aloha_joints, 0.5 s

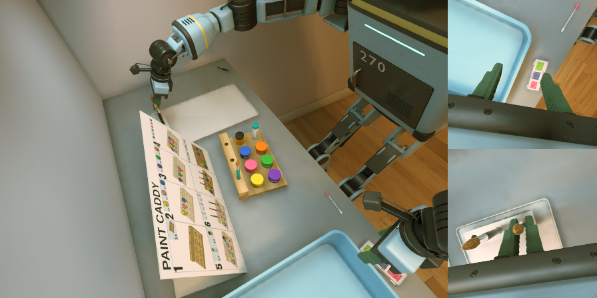R joints 110 34 -94 43 -96 58 18, 744 -401 93, 41 -4 -91, -11 -99 0, 11. L joints 87 65 -52 112 88 -99 144, 457 338 170, 2 -14 -99, -98 -20 1, 60. Torso joints 411. Base. Camera 748 329 683, -20 -56 -80, -90 43 -8
[1.517, 1.137, -0.902, 1.957, 1.538, -1.722, 2.521, 0.55, 1.918, 0.586, -1.640, 0.746, -1.668, 1.007, 0.317, 0.10, 0.411, 0.000, 0.000, 0.000]

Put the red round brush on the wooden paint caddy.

[1.517, 1.136, -0.902, 1.955, 1.538, -1.722, 2.520, 0.55, 2.019, 0.642, -1.643, 0.915, -1.694, 1.110, 0.408, 0.06, 0.411, 0.000, 0.000, 0.000]
